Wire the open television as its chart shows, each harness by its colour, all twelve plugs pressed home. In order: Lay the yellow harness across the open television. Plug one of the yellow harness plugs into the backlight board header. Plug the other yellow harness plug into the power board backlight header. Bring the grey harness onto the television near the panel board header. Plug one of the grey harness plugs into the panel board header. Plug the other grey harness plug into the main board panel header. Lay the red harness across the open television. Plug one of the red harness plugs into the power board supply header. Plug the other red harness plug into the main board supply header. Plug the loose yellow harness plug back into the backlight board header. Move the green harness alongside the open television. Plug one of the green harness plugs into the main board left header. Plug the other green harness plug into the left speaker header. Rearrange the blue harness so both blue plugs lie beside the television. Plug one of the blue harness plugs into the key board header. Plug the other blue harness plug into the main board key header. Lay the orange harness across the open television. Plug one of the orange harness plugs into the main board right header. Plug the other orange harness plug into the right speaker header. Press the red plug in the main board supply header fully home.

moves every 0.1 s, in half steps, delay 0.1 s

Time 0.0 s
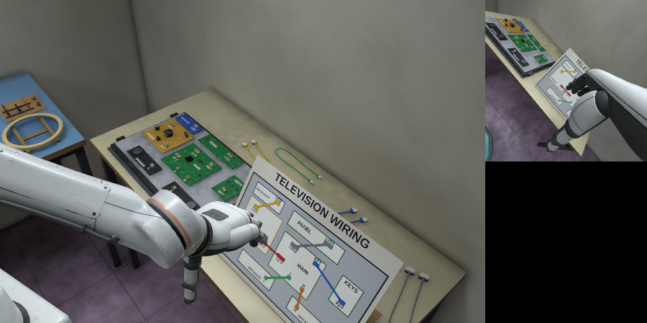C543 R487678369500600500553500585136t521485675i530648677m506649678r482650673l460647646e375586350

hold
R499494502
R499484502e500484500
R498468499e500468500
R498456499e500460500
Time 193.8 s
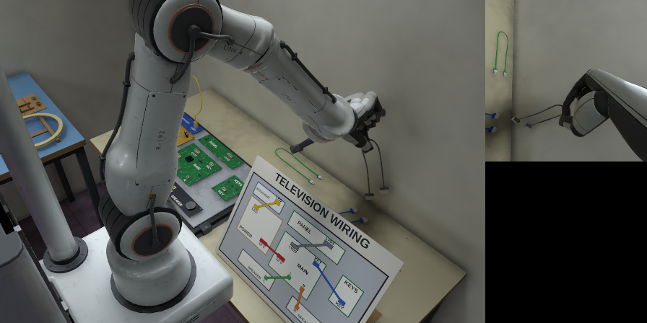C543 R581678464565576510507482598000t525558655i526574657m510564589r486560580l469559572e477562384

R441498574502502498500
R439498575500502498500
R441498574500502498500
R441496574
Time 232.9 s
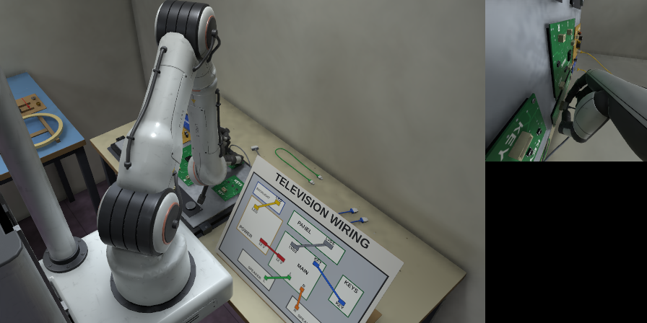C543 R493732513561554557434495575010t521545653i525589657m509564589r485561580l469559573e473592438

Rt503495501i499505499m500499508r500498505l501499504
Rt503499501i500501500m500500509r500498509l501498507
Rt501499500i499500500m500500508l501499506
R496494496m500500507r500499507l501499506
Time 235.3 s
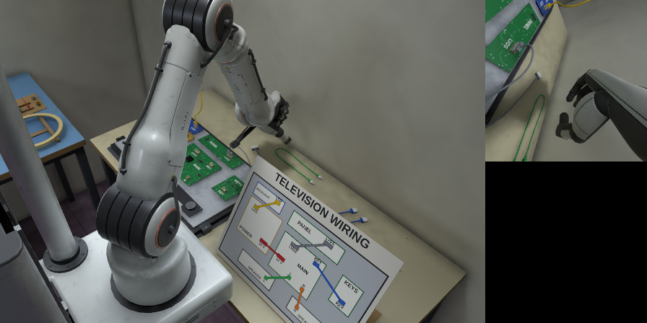C543 R533717519560577520470500595019t524538654i524595656m509562605r486557593l469556584e481580422

R491512505513526526500
R489514505518536534500
R489512507520540537500
R489514509520542537500
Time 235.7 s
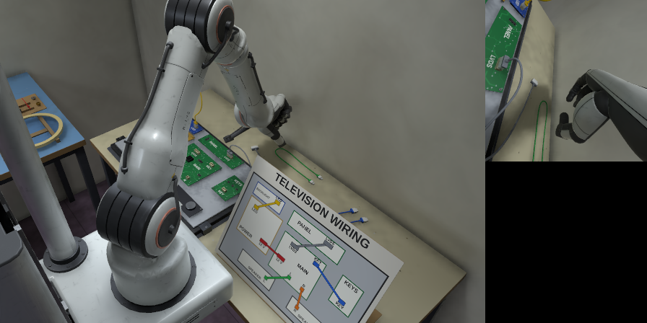C543 R530720521546587516494485599019t524538654i524595656m509562605r486557593l469556584e481582425

R487516509520542537500
R487516507522542539500
R487516507522542537500
R487518507520542537500
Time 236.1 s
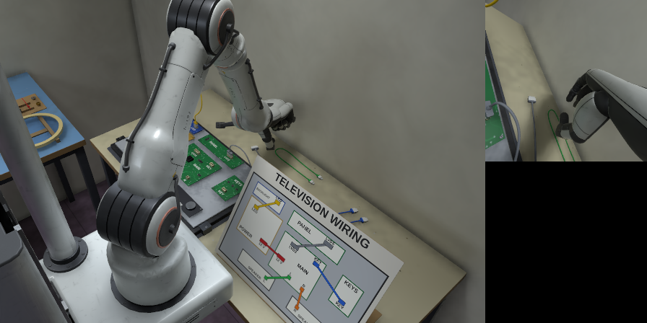C543 R526725523524595519532474591019t524538654i524595656m509562605r486557593l469556584e482585428

R485518506520542539500
R483518506520542537500
R483518506520544537500
R481520504520544537500
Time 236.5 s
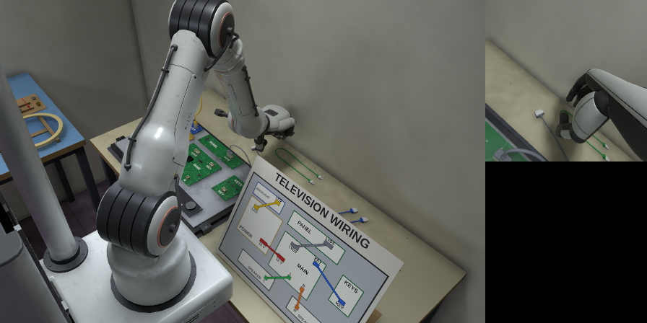C543 R522729526502595530567476570019t524538654i524595656m509562605r486557593l469556584e481588432

R478522501518544536500
R474524501516542536500
R474528499514536532500
R478530497511530525500
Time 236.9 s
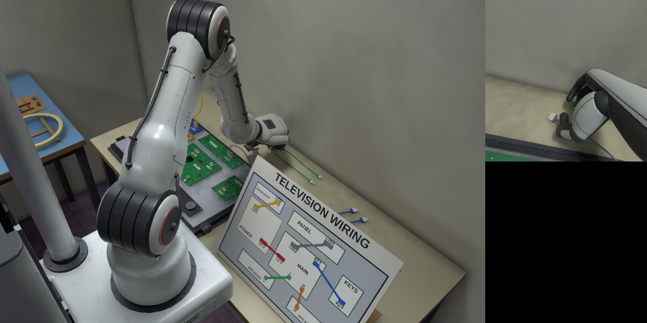C543 R517734528489590543589490545019t524538654i524595656m509562605r486557593l469556584e479591435

R486526496508520517500
R493518495503508506500
R496508496
R498502498500500500500
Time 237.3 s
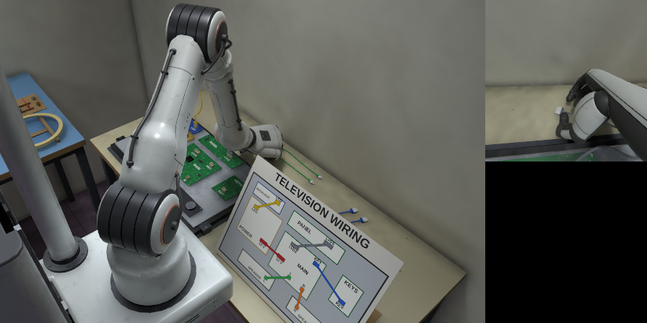C543 R513740528484585550595500530019t524538654i524595656m509562605r486557593l469556584e478595439

hold
hold
hold
R498500500
R496504502500498500500
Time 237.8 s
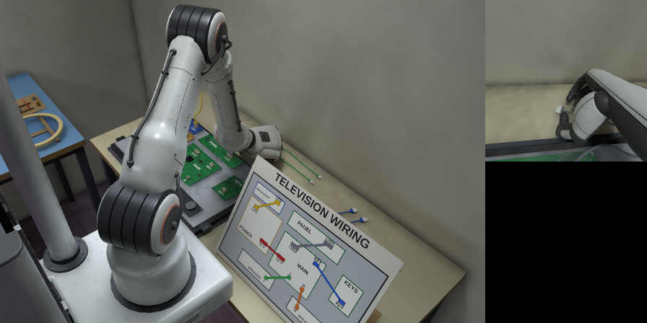C543 R513740528484585550595500530019t524538654i524595656m509562605r486557593l469556584e478595439

R496506504
R496504504
R498504504
R497504506
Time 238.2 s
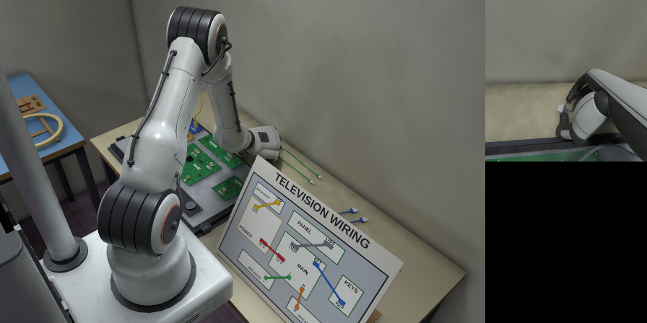C543 R512742530484585550595500531019t524538654i524595656m509562605r486557593l469556584e478597440

R497506506
R498506504
R500504502
R500502500
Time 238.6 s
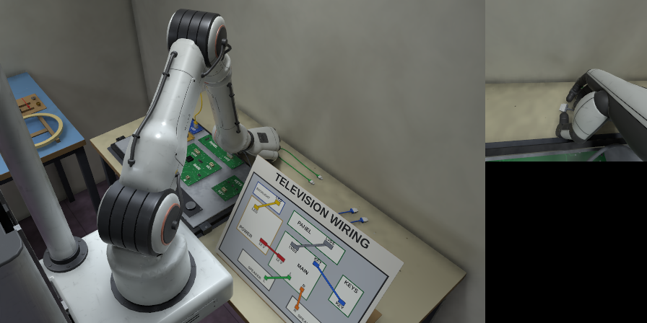C543 R512744531484585550595500531019t524538654i524595656m509562605r486557593l469556584e478599441

R500502498
R500504498
R498504498
R500498498
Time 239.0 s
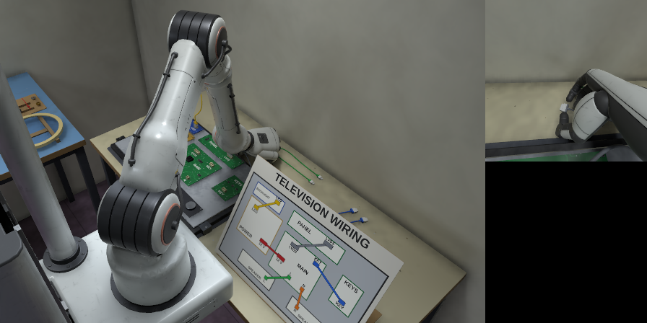C543 R512744531484585550595500531018t524538654i524594656m509562605r486557593l469556584e478599442

hold
R498498498
hold
hold
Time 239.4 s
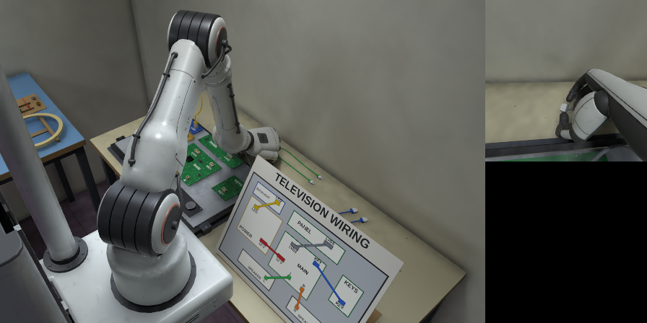C543 R512744531484585550595500531019t524538654i524595656m509562605r486557593l469556584e478599441

hold
Rt500503500i500497500
Rt501505500i501495500
hold
Ri500495500
Ri500495500
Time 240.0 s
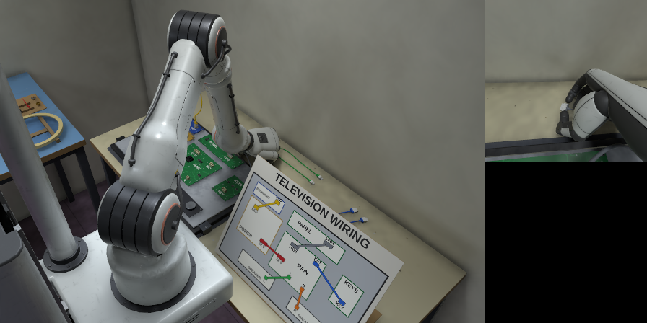C543 R511744531484585550595500531011t525543654i525590656m509562605r486557593l469556584e478599442

Rt500501500
Rt500502500i501495500
Rt500504500i501495500
R500498498t499500500i500499500
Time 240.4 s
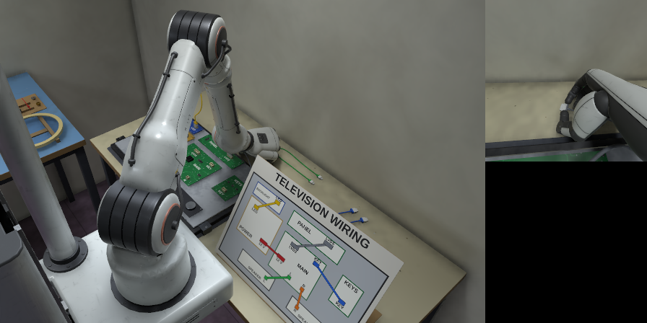C543 R511744531484585550595500531008t525544655i526585657m509562605r486557593l469556584e478599441

R500500498t500502499i500498498m500500498r500500498l501500499
Rt501505498i501496497m500499495r500500496l501501496
Rt501506498i501495497r500500496
R500500496i501495498m500500495r500500496l501501496
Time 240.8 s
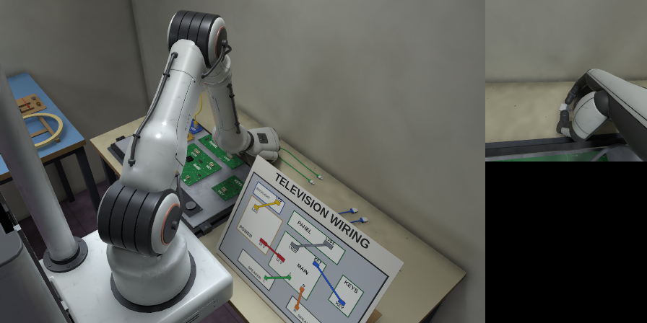C543 R511744531484585550595500531007t525545654i526585656m509561601r486557590l470557581e478599442

Rt500507498i501493498m500500495r500501496l501501497
R500500498r500501496l501501497
Rt500508497i501493497m500500496r500501496l500501497
Rm500500496r500501496l500501497
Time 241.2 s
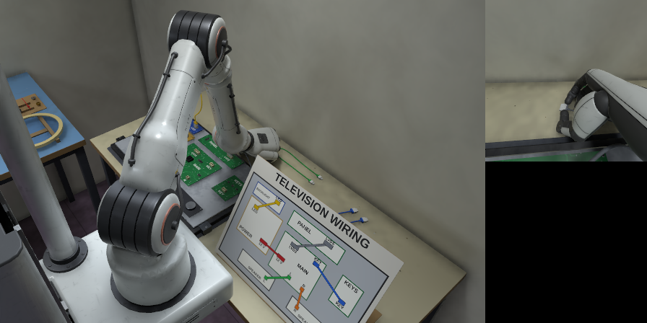C543 R512744531484585550595500531007t525545654i526584657m509562595r486558585l470558577e478599442

hold
R500494498t500507498i501494497m500501496r500501496l500501497
R500484500l500501497
R500470502502494498500r500502497
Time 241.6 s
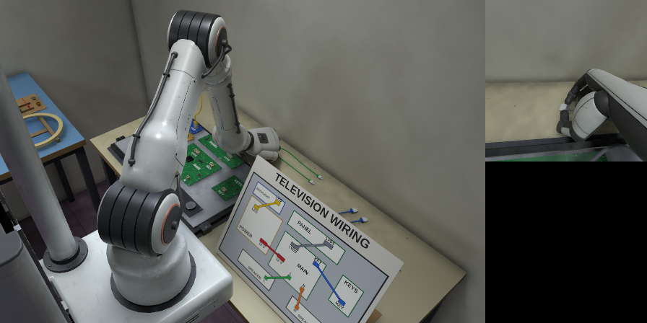C543 R512743531484585550595500531007t525545655i526584657m509563590r486559581l469559573e478598441

R499462506502488498500t500506498i501494498m500501498
R499458510502480498500i501495498r499502499
R496458514504470496500m500501499
R492460513505464494500
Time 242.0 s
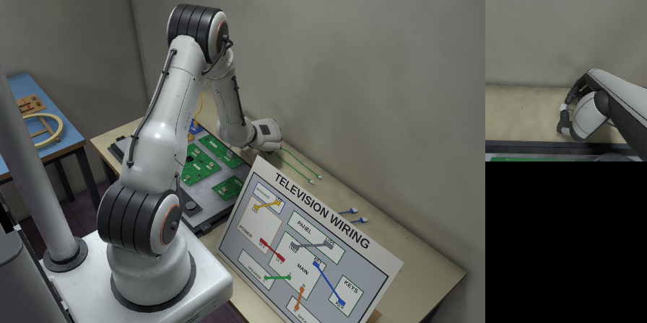C543 R511735534479585549589497545008t524545655i526584657m509564589r486561579l469560572e480594437

R489464509505462494500
R485464506505462494500
R482466502505460494500
R478464501505458494500
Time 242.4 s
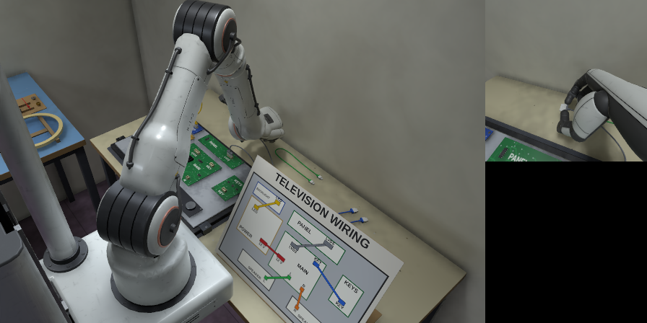C543 R508728535470585543572491568008t524545655i526584657m509564589r486561579l469560572e483590432

R476466497505458494500
R473466493505456494500
R467468490504452496500
R463468486504450498500
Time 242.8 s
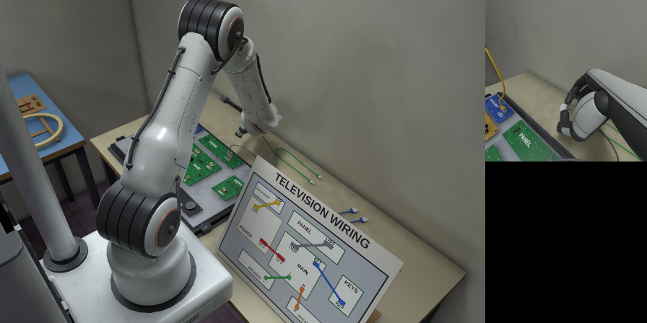C543 R501721534462586534546485588008t524545655i526584657m509564589r486561579l469560572e486588429

R460468481502446498500
R457470473500444498500
R454474466500440500500
R454480460498438502500
